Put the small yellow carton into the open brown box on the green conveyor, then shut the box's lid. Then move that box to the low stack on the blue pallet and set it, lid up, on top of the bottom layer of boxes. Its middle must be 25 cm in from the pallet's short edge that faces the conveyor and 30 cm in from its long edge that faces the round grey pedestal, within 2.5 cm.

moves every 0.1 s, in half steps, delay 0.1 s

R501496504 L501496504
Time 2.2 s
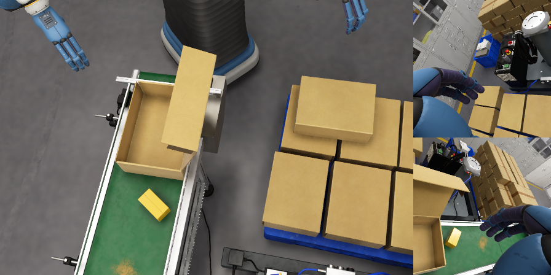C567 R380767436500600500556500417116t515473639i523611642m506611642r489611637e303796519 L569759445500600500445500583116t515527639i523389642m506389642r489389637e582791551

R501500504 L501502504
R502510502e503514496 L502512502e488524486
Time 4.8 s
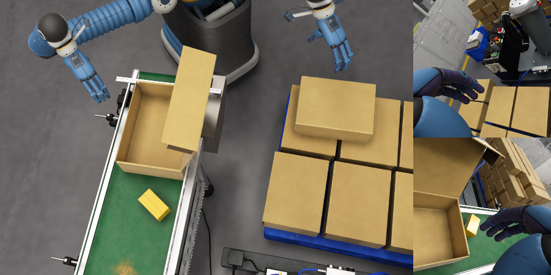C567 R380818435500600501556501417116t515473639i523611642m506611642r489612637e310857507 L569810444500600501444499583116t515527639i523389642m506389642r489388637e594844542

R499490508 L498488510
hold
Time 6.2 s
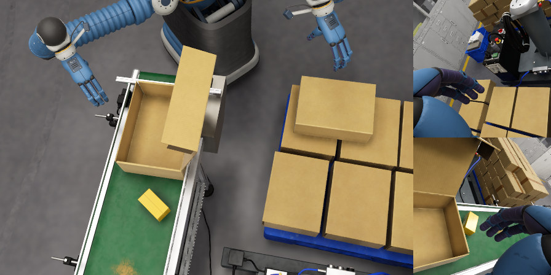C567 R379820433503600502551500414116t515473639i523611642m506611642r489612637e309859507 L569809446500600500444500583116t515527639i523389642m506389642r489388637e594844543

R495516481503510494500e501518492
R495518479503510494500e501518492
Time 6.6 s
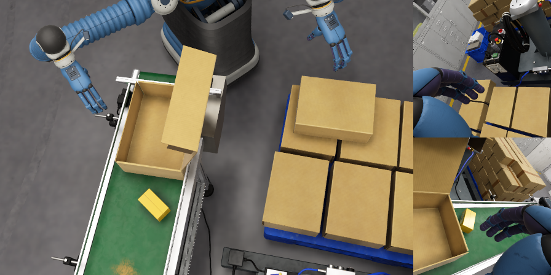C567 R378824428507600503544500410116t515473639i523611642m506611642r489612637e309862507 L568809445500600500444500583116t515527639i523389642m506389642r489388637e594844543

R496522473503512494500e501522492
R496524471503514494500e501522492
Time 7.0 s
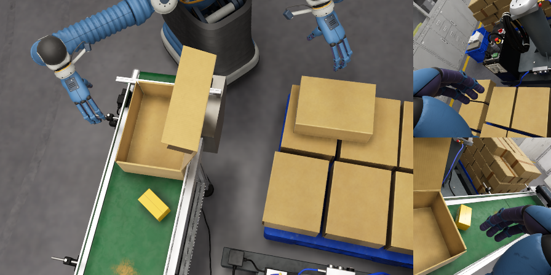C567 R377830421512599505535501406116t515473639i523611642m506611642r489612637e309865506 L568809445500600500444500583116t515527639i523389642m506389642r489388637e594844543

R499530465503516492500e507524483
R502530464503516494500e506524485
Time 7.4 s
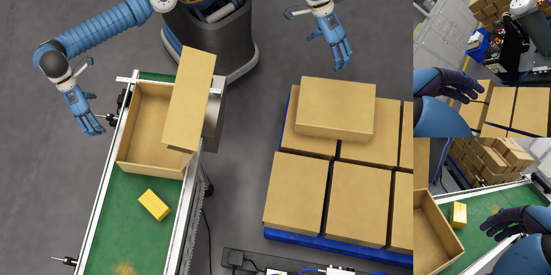C567 R377836414518598507526502403116t515473639i523611642m506611642r489612637e310869504 L568809445500600500444500583116t515527639i523389642m506389642r489388637e594844543

R506530460503516492500e509520483
R508532461503516494500e507516483
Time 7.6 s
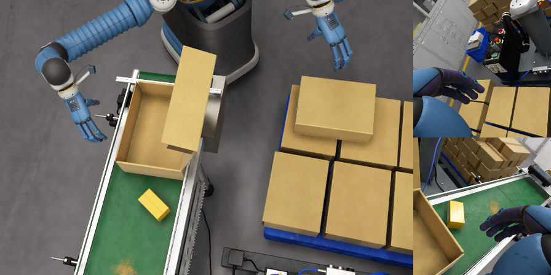C567 R378841409522597507519503402116t515473639i523611642m506611642r489612637e311872502 L569809445500600500444500583116t515527639i523389642m506389642r489388637e594844543

R510534459503516494500e509514483
R512530459501516494500e511514481
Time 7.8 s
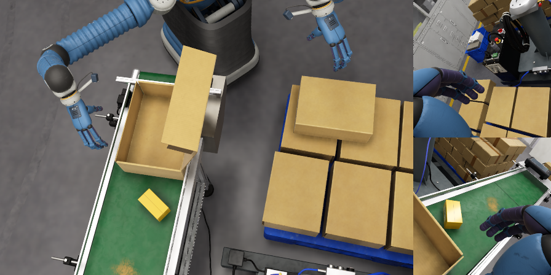C567 R379845404524597507513504401116t515473639i523611642m506611642r489612637e312873501 L569809445500600500444500583116t515527639i523389642m506389642r489388637e594844543

R514530460501516496500e511514481
R516530460503516496500e513514480
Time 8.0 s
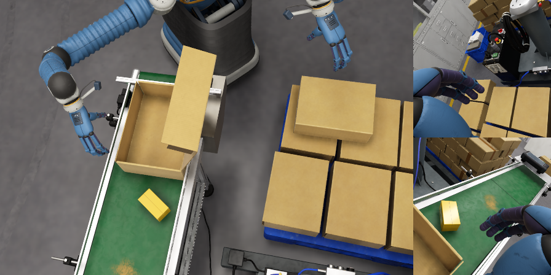C567 R381849400527596507507505400116t515473639i523611642m506611642r489612637e313875499 L569809445500600500444500583116t515527639i523389642m506389642r489388637e594844543

R518528460501514496500e513512480
R518528460501514496500
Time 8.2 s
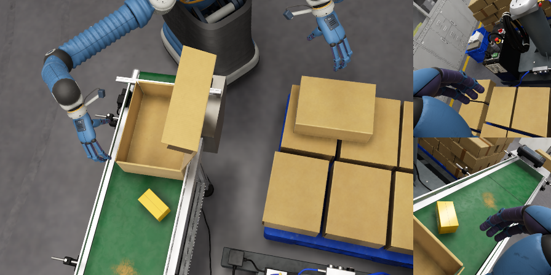C567 R383852395529596506502506400116t515473639i523611642m506611642r489612637e314876497 L569809445500600500444500583116t515527639i523389642m506389642r489388637e594844543

R520528461501516496500
R523526459500516498500
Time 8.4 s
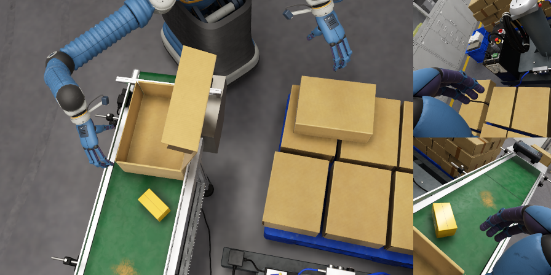C567 R385855391530595505496507400116t515473639i523611642m506611642r489612637e316878495 L568809446500600500444500583116t515527639i523389642m506389642r489388637e594844543

R522522461498514498500
R522520465498512498500
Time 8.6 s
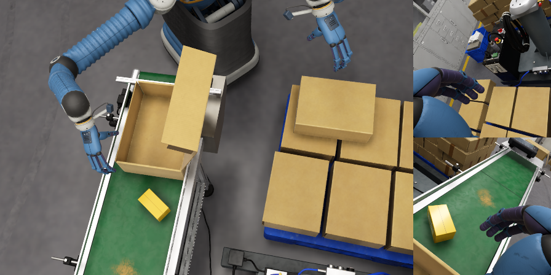C567 R387858387531595504492507401116t515473639i523611642m506611642r489612637e319881491 L569809445500600500444500583116t515527639i523389642m506389642r489388637e594844543

R521518467498514500500e510496485
R521516467498514500500
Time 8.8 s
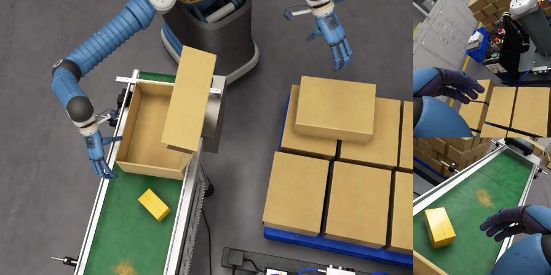C567 R390861382533595502486507401116t515473639i523611642m506611642r489612637e321883488 L568809445500600500444500583116t515527639i523389642m506389642r489388637e594844543

R519510469496514499500
R521516467496512499500
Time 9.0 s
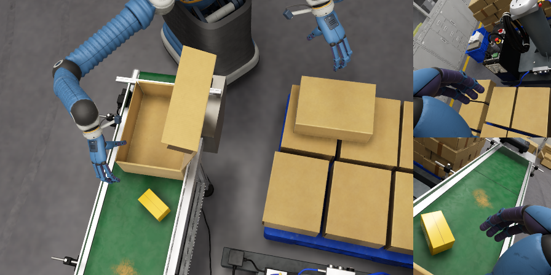C567 R392863378533594500481506402116t515473639i523611642m506611642r489612637e322882487 L568809446500600500444500583116t515527639i523389642m506389642r489388637e594844543

R519512469496512499500e510492485
R517508472496512499500
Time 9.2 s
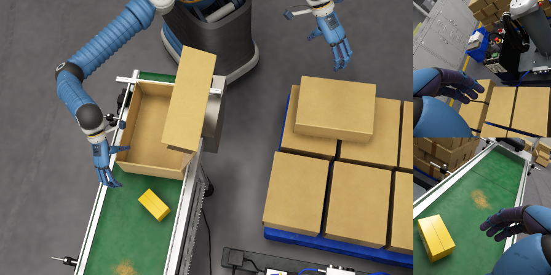C567 R395865374533594497477505403116t515473639i523611642m506611642r489612637e325883485 L569809445500600500444500583116t515527639i523389642m506389642r489388637e595844543

R514500474496512501500e503470494
R516500474496510501500
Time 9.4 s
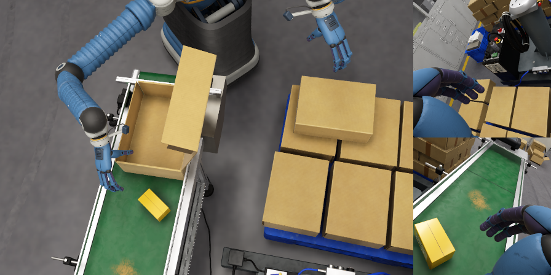C567 R396866372533594496474504404116t515473639i523611642m506611642r489612637e325882484 L568810445500600500444500583116t515527639i523389642m506389642r489388637e594844543

R512502478494510501500
R512508478496510501500
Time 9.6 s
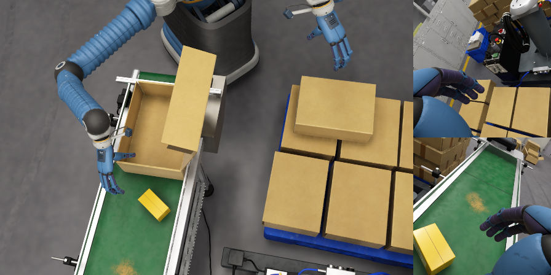C567 R398866368532594492470503405116t515473639i523611642m506611642r489612637e326879483 L568809446500600500444500583116t515527639i523389642m506389642r489388637e594843543

R509502479496510501500
R509496481496508501500e505482493
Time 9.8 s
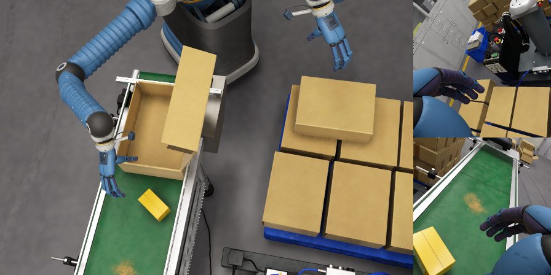C567 R399868366531594490466501406116t515473639i523611642m506611642r489612637e327879482 L569810445500600500444500583116t515527639i523389642m506389642r489388637e594844543

R508494485496508501500
R506492487494508501500
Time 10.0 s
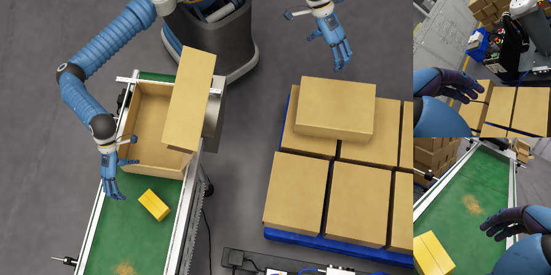C567 R400868363531594488464500407116t515473639i523611642m506611642r489612637e328878481 L568809445500600500444500583116t515527639i523389642m506389642r489388637e594844543

R506500487496506501500
R504498488496506499500
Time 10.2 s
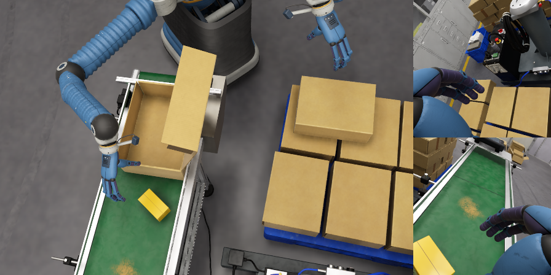C567 R401868362530594485461498408116t515473639i523611642m506611642r489612637e329876481 L569809446500600500444500583116t515527639i523389642m506389642r489388637e594844543

R504494490496506499500
R501492494496504501500
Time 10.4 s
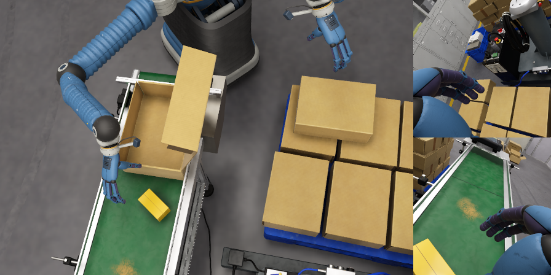C567 R401868360530594483459497409116t515473639i523611642m506611642r489612637e329877480 L569809445500600500444500583116t515527639i523389642m506389642r489388637e594844543

R501494496498504502500
R503494496
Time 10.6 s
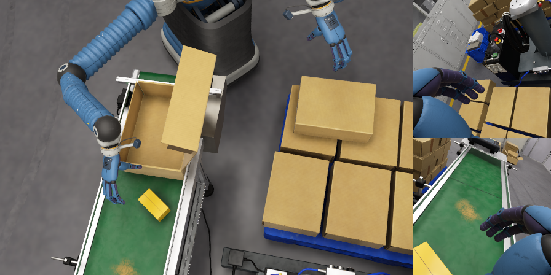C567 R401868359529594482458496409116t515473639i523611642m506611642r489612637e330877480 L568809445500600500444500583116t515527639i523389642m506389642r489388637e594844543

R503494496498502500500
hold
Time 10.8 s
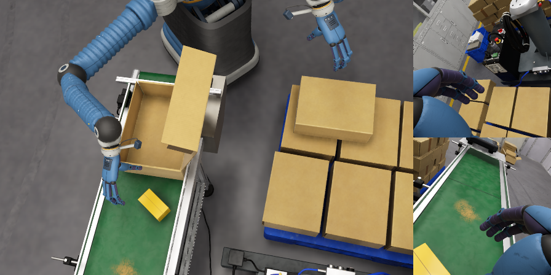C567 R401868358529594482457496410116t515473639i523611642m506611642r489612637e331877479 L569809445500600500444500583116t515527639i523389642m506389642r489388637e594844543

hold
hold
hold
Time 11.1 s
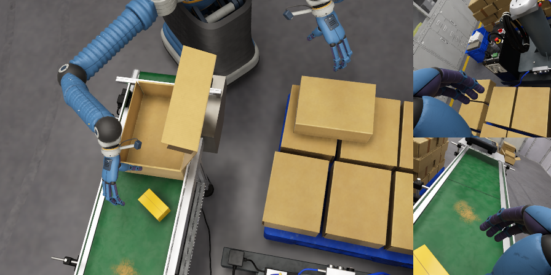C567 R401868358529594481456495410116t515473639i523611642m506611642r489612637e331877479 L568809445500600500444500583116t515527639i523389642m506389642r489388637e594844543

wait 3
R501490504
hold
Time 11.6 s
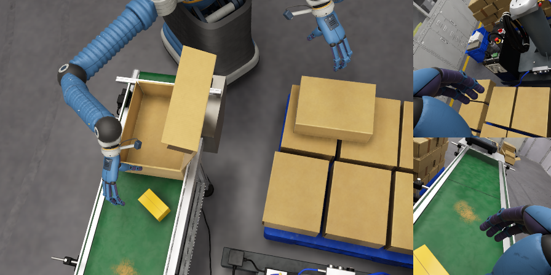C567 R401868358529594481456495410116t515473639i523611642m506611642r489612637e331877479 L569809445500600500444500583116t515527639i523389642m506389642r489388637e594844543

R501492504
Re497476504
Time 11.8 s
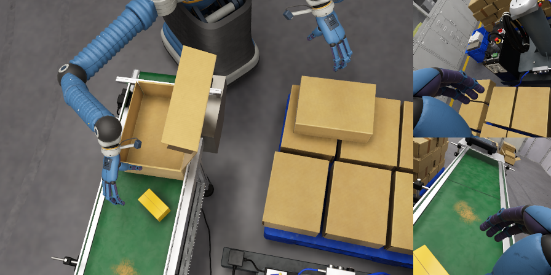C567 R401867358529594481456495410116t515473639i523611642m506611642r489612637e331877479 L569809445500600500444500583116t515527639i523389642m506389642r489388637e594844543

hold
R500494502
hold
Re503494496
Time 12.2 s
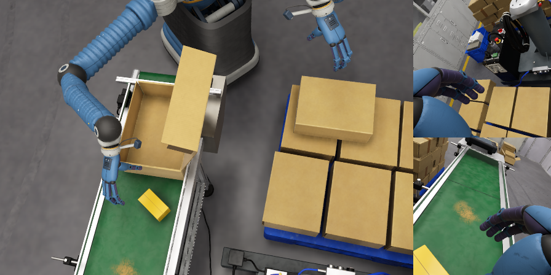C567 R401867358529594481456495410116t515473639i523611642m506611642r489612637e331877479 L569809445500600500444500583116t515527639i523389642m506389642r489388637e594844543

Re498488502
hold
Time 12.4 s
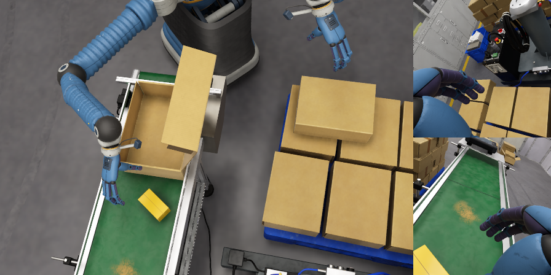C567 R401867358529594481456495410116t515473639i523611642m506611642r489612637e331876479 L568809445500600500444500583116t515527639i523389642m506389642r489388637e594844543

Re498488502
hold
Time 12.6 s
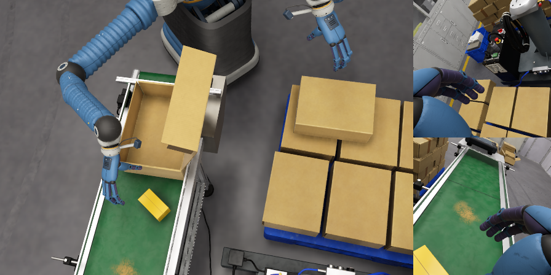C567 R401867358529594481456495410116t515473639i523611642m506611642r489612637e330875480 L569809445500600500444500583116t515527639i523389642m506389642r489388637e594844543

hold
hold
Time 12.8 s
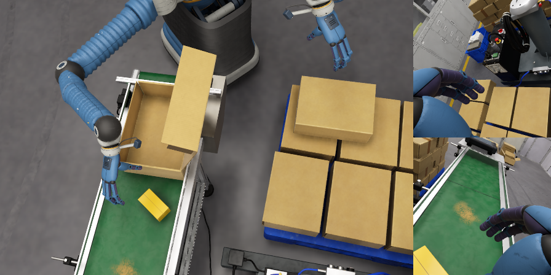C567 R401866359529594481456495410116t515473639i523611642m506611642r489612637e330873480 L568809446500600500444500583116t515527639i523389642m506389642r489388637e595843543

R502498502
hold
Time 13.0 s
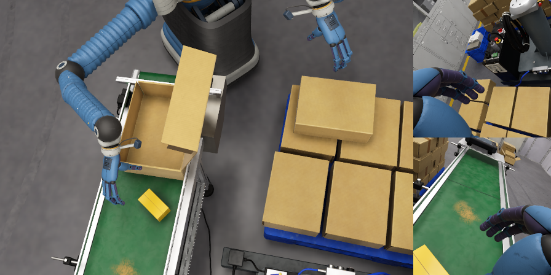C567 R401867358529594481456495410116t515473639i523611642m506611642r489612637e329873480 L569810445500600500444500583116t515527639i523389642m506389642r489388637e595844543

hold
Re500478502
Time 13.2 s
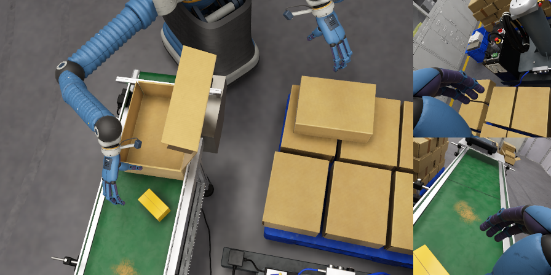C567 R401867359529594481456495410116t515473639i523611642m506611642r489612637e329873480 L568809445500600500444500583116t515527639i523389642m506389642r489388637e595844543

Re500478502
Re500478502
Re500478502
Re500478502
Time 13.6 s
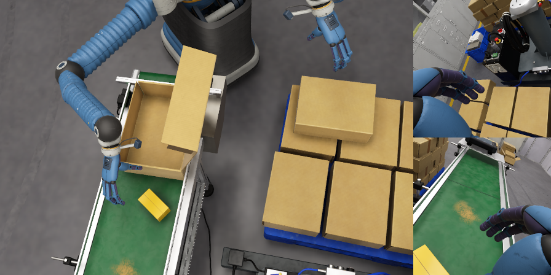C567 R401867359529594481456495410116t515473639i523611642m506611642r489612637e329873480 L569809445500600500444500583116t515527639i523389642m506389642r489388637e595844543

Re500478502
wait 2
R509510497502506502500t500502501i500498500m500498500r500498500
R520528491505514505500t500505502i500495500m500495500r500495500
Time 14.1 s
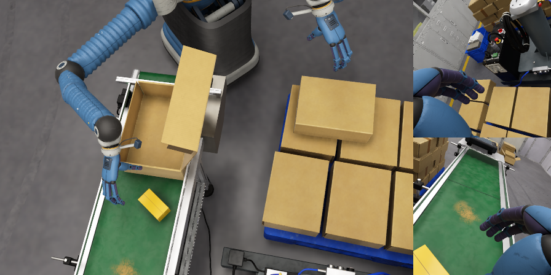C567 R401867359529594481456495410116t515473639i523611642m506611642r489612637e329873480 L569809445500600500444500583116t515527639i523389642m506389642r489388637e595844543

R531548485507522509500t500507502i500492500m500492500r500492500
R537558482509526509500t500509502i500490500m500490500r500490500
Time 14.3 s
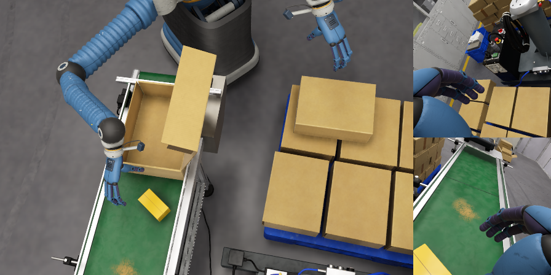C567 R403870358527595481452496412116t515475639i523608642m506609642r489609637e331873478 L569809446500600500444500583116t515527639i523389642m506389642r489388637e595844543

R539564482509528509500t500507502i500497500m500498500
R539566482509528509500t500514504i500491501m500495500r500494500
